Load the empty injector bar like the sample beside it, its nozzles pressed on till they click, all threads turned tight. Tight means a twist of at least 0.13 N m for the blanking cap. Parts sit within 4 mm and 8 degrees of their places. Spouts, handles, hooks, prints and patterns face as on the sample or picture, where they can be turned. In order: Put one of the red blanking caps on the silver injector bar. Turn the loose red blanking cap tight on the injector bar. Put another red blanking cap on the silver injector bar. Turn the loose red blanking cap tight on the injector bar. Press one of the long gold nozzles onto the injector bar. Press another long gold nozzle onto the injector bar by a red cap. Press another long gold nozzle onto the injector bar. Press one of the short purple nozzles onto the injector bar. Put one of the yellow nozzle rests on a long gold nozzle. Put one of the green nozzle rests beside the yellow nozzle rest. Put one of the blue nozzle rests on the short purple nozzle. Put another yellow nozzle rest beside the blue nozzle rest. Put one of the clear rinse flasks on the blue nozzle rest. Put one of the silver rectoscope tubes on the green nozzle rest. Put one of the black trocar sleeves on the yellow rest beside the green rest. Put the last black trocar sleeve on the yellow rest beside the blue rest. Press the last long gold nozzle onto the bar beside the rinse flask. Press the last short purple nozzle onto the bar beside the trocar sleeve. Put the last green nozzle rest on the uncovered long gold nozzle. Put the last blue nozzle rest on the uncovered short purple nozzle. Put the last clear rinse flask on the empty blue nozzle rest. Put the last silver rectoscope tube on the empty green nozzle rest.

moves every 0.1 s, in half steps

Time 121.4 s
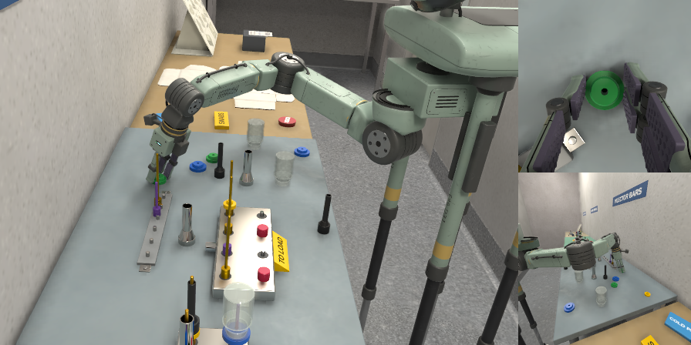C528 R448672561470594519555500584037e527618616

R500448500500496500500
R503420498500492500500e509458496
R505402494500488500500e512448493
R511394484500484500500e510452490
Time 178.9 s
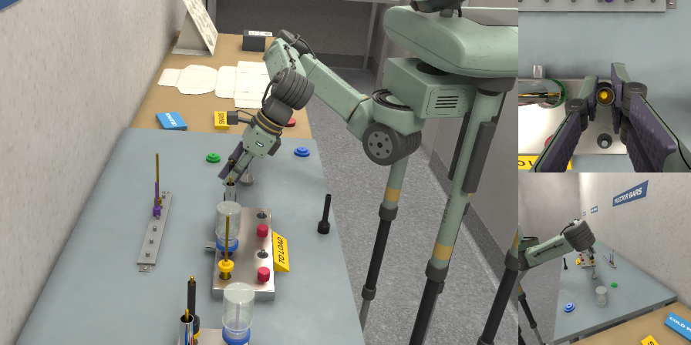C528 R495649517452588499499500600012e526601607

R500504500
R500500500
hold
R500500500500500500512
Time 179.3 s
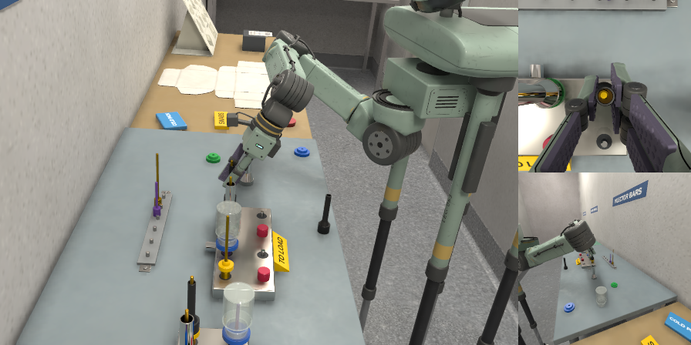C528 R495649517452588500499500600012e526601607

hold
hold
hold
hold
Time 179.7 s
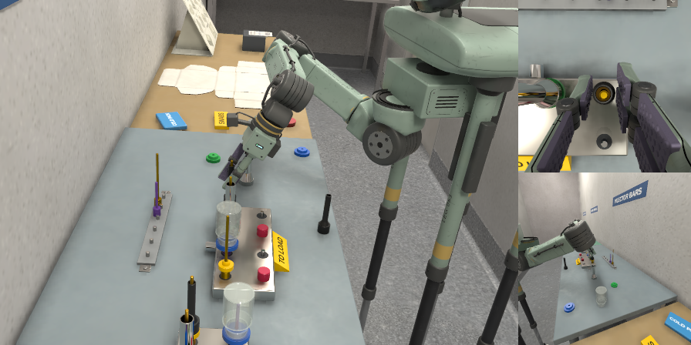C528 R495649517452588500499500600024e526601607

hold
R500476500
R503452500500504497500
R516438501498520481500e502466479
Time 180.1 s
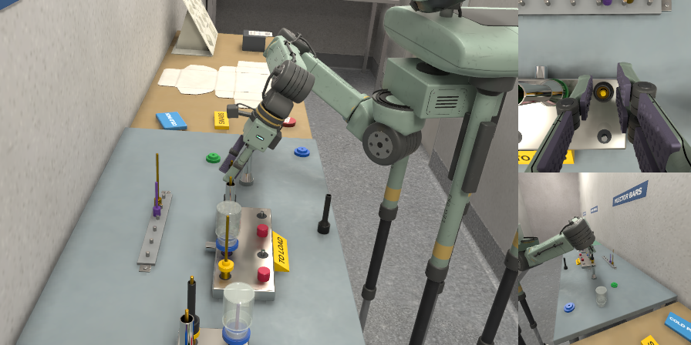C528 R496643517454589501501500600024e526600607

R532436499497538462500e499456466
R550450497492550453500
R562470496488554454503
R568484497486558458500e506488498
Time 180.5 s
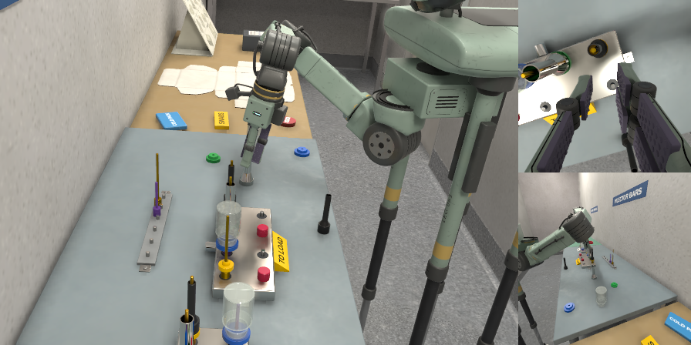C528 R507633516486599504537501593025e526593601

R572492496484566465500e514492512
R576498495487576480500e510500513
R580500497494582492500e500508507
R582502496500586497500e497504500
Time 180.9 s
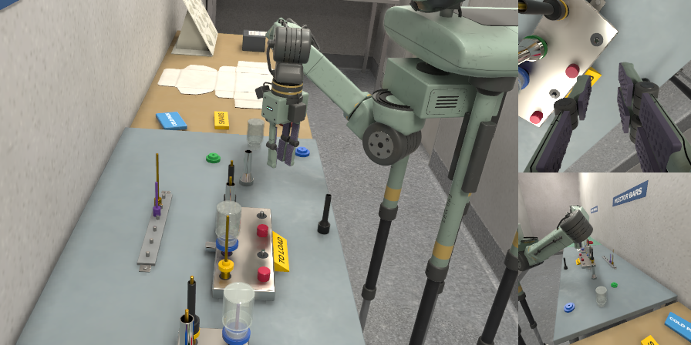C528 R523632515499600500581501558027e528593603

R579502496502584499500e497496492
R578502497511580502500e486490471
R574506499522574503500e483476448
R572514499536568501500e476468421
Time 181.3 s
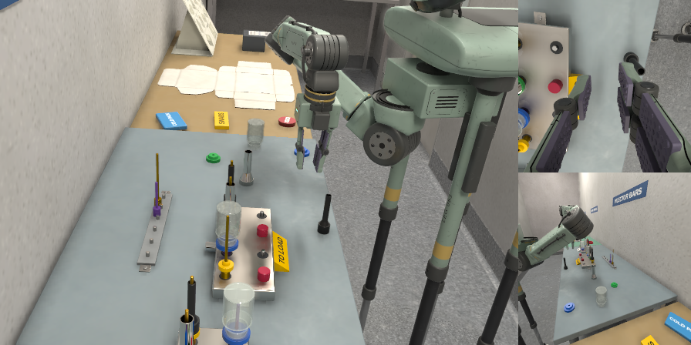C528 R539633515499599511600500506027e526590597

R566520501544560499500e466476405
R556532501546554495500e457502402
R543544500543546490500e451532414
R527544500531534492500e456544441
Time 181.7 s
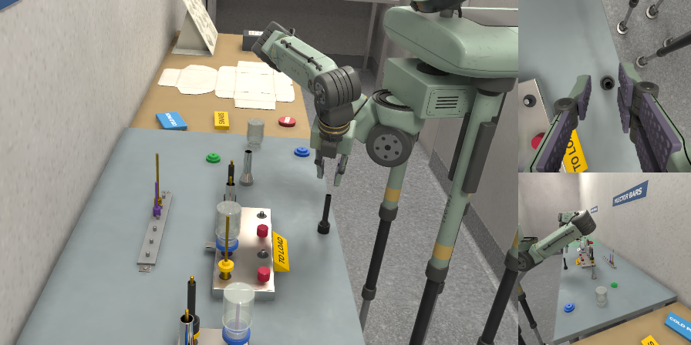C528 R550639515511592538596500472027e517590578

R513536500518520494500e472532469
R504520502508510497500
hold
R500502500
hold
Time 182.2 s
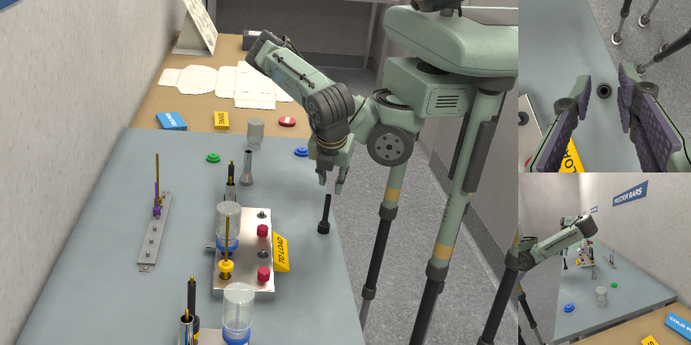C528 R551645515517588544593500463027e514594574

R500502500
R500516503
R501536504
R500552503
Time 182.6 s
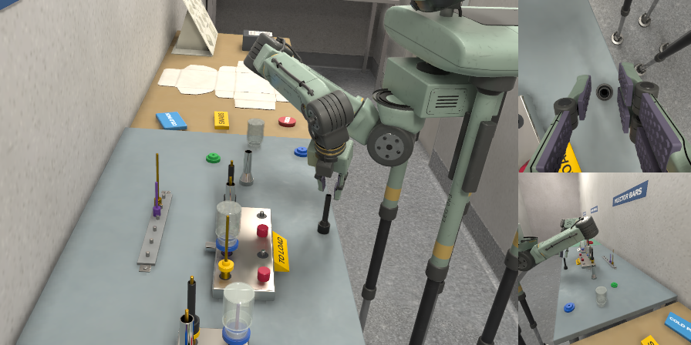C528 R551650515517588544593500463027e513596574

R500558500
R500556500
R500548500
R500536500
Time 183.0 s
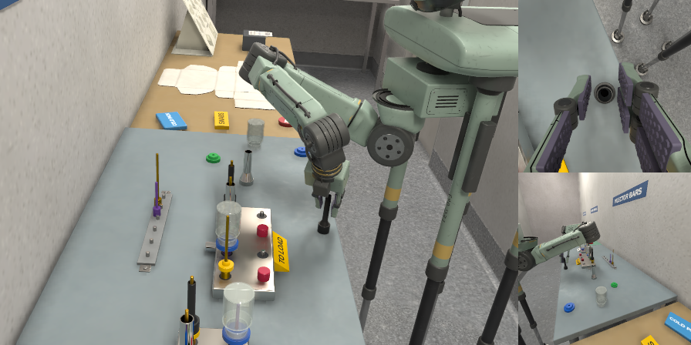C528 R551661515518588544593500463027e510601573

R500524500
R500512500
hold
hold
hold
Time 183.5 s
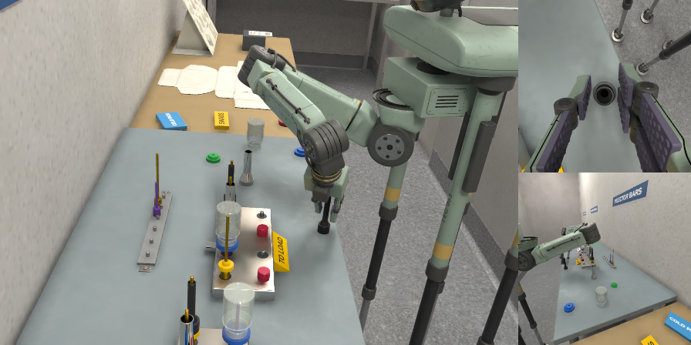C528 R551663516517588544593500463027e509603573

R500500500499500498482
hold
hold
hold
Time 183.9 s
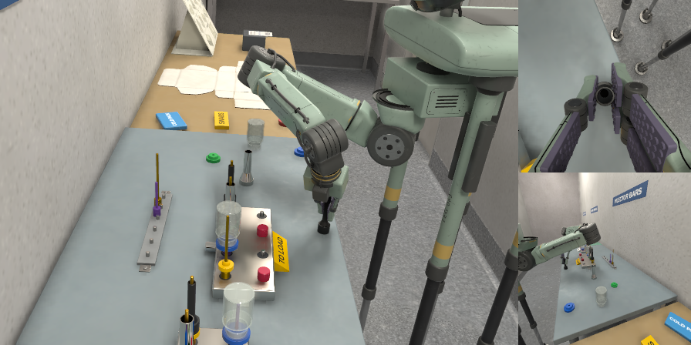C528 R551663516518588544593499463012e509603574

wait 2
R500500500500500500497
R500500500500500500497
R500500500500500500497
R500500500500500500497
R500500500500500500497
R500500500500500500497
R500500500500500500497
R500500500500500500497
R500500500500500500497
R500500500500500500497
R500486500497496502497
R500464500492492503497e513478510
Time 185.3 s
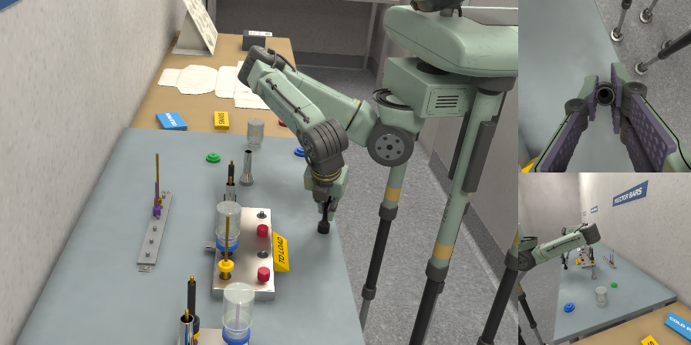C528 R551662515517589543593500464012e510603574

R499436498484480505497
R496414498473466508497
R491400492463452508497
R486398485458444504497e503516530
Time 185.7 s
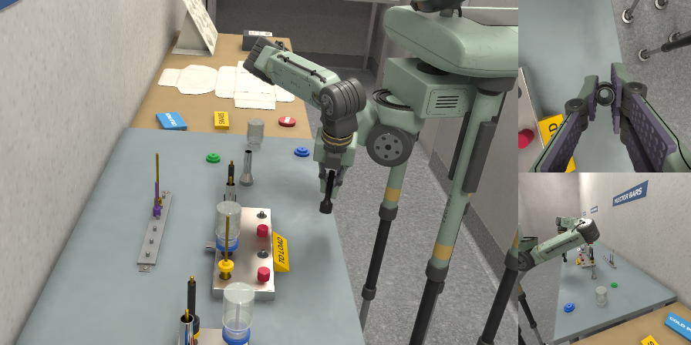C528 R551648515506595531598500481012e513600580

R476400475457436500497e506510531
R466406465462432496505e510498527
R457416452472426493500e509484506
R444430442488422497500e504472475
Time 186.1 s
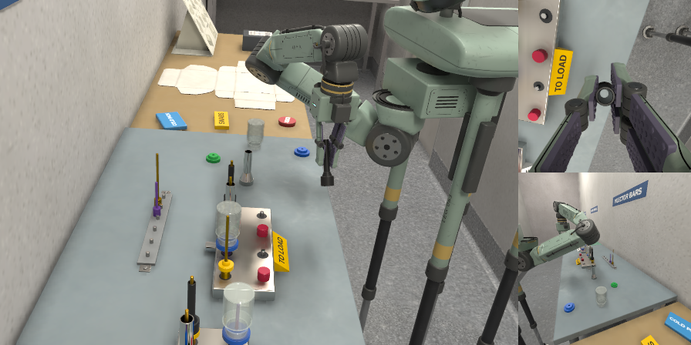C528 R544625508500600501594499535012e514600584

R434444432497418500500e495474446
R429462426498416501500e492482436
R424478422500416503500e490490433
R422490423501420504500e494488435
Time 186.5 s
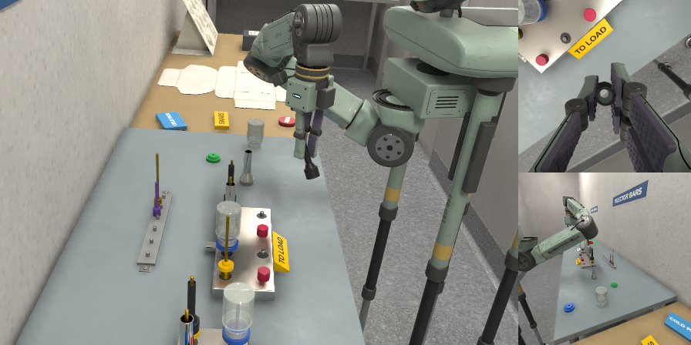C528 R529616493501600500557499582012e513595571

R421498422504422515500e493494428
R420502423506426531500e496496428
R420504423505432544500e500494440
R421504422502438549500e502496456
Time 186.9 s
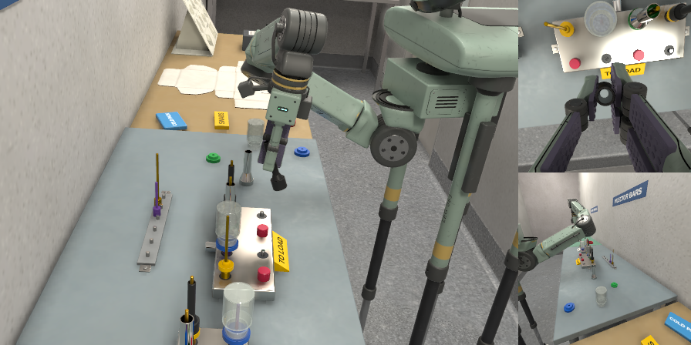C528 R512616476483598501506500600012e512594557

R425506426496446545500e499502476
R432508433493456538500
R449512448493468528500
R466516465496480518500
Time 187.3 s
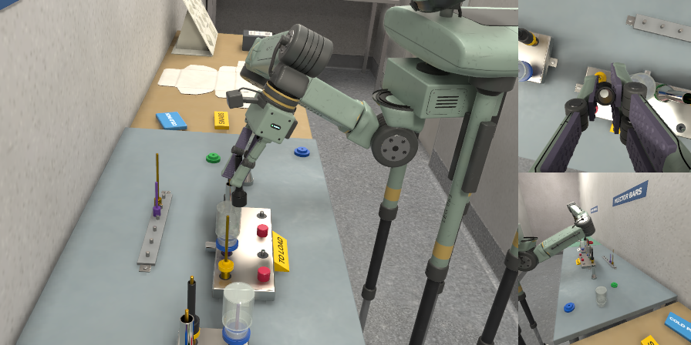C528 R499617463459590489474500597012e511595553

R480516480497488510500
R491510492
hold
R500500500498500501500
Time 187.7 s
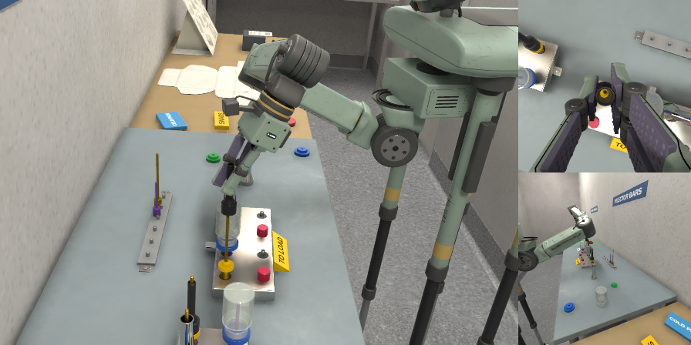C528 R496619460456589486469500595012e510597553

hold
hold
R500520500
R500542497
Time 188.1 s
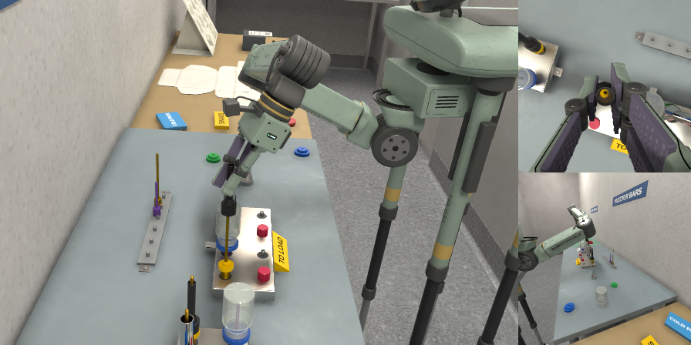C528 R496621460455588485469500595012e510598553

R499562498e490522507
R500572500
R501574502
R500574500
